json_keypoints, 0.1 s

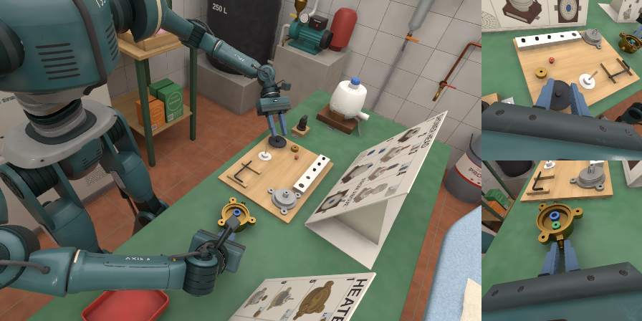R 495 -10 18, -11 79 -60, 99 13 0, 11. L 457 413 58, 59 -54 -59, -67 -74 0, 30. Base. Camera 640 -383 652, -26 68 -68, 88 46 12
{"right": {"points": [508.1, -105.3, 90.0, 479.8, -12.2, 18.0, 510.7, -8.1, 17.9]}, "left": {"points": [386.2, 478.3, 128.8, 440.6, 394.7, 57.6, 474.0, 431.2, 57.5]}, "base": [0.0, 0.0, 0.000]}

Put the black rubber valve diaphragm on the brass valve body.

{"right": {"points": [507.8, -104.8, 90.1, 485.4, -11.0, 18.0, 505.2, -8.4, 18.0]}, "left": {"points": [385.8, 479.3, 115.3, 440.1, 395.6, 44.1, 473.6, 432.2, 43.9]}}
